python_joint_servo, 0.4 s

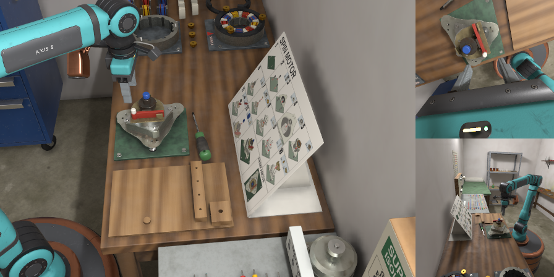R joints -14 -17 112 0 85 -136, 469 99 995, 0 0 -100, -50 -87 0, 60. Camera 233 -841 1801, 30 62 -73, 89 -46 -1
arm.servo_j([-0.238, -0.297, 1.954, -0.001, 1.487, -2.378])
arm.gripper.move(0.060)

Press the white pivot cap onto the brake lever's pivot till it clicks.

finish()
